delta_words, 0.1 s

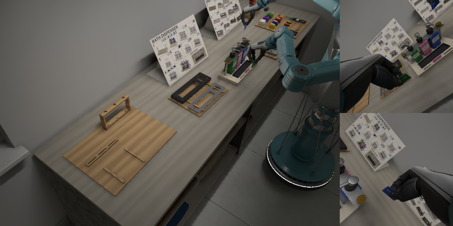R 491 894 1675, 0 100 0, -91 0 42, 0, tips 15 40 125, 24 55 126, 7 55 126. L 462 896 1271, 0 100 0, 82 0 -58, 1, tips 15 -38 124, 25 -53 126, 6 -55 125. Base. Camera 1139, 0 72 70, 100 -1 0

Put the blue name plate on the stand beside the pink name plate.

R right 0 close 1t501507497i500497498m499496498 L down 14 away 12 tipaway 0 close 1t500494498i499503499m500504498 B500500500
